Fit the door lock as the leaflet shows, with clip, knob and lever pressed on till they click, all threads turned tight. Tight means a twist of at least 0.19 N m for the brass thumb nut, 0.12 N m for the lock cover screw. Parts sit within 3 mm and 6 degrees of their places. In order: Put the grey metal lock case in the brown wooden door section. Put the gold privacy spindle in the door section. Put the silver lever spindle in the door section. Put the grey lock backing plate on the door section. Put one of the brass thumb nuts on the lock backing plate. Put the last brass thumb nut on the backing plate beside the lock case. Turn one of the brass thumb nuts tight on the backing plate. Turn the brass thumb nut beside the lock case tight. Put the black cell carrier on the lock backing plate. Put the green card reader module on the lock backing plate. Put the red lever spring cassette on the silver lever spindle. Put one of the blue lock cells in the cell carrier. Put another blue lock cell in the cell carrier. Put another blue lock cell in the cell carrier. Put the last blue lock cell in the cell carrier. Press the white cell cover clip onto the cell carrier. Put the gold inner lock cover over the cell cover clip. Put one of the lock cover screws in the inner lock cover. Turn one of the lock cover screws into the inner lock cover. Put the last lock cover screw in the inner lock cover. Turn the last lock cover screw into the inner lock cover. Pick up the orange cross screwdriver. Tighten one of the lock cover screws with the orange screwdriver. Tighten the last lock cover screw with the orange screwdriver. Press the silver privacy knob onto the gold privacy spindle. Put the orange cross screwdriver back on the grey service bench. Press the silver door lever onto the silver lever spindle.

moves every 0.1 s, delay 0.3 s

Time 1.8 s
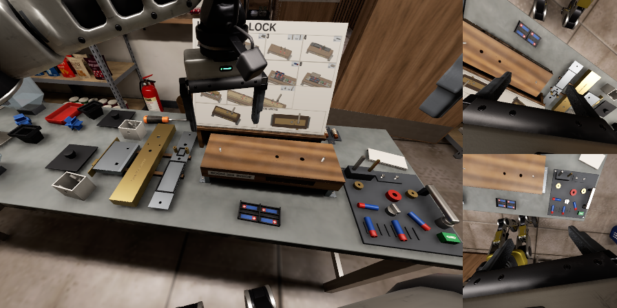C547 R569530295500600500598500519110e619496249 L497557321500600500402500481110e430517292 E489548

R501500499 B520499428
B519499432
B517499439
R500500500 B514499449
B510500462
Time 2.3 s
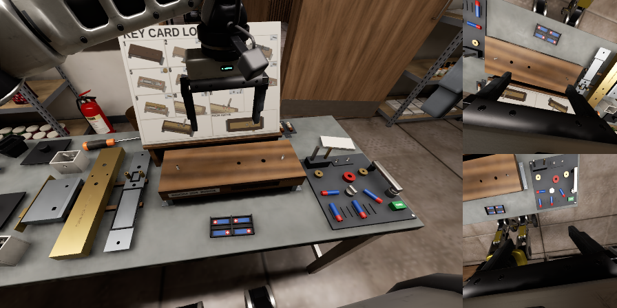C547 R569530295500600500598500519110e619496249 L497557321500600500402500480110e430517291 E489548

R499500500 L499500499 B506500477
hold
R499500500 L498500500
R499500500
hold
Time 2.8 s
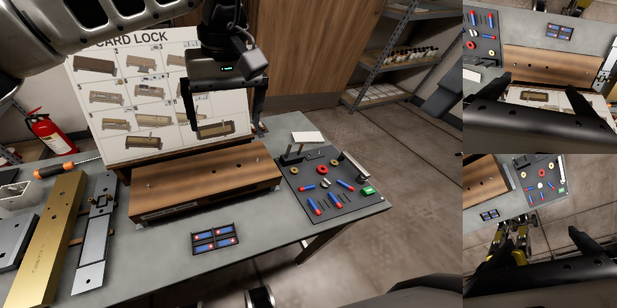C547 R569530295500600500598500520110e619496248 L497557321500600500402500480110e432517294 E489548

hold
hold
E508504
E525513
E540521
E541522
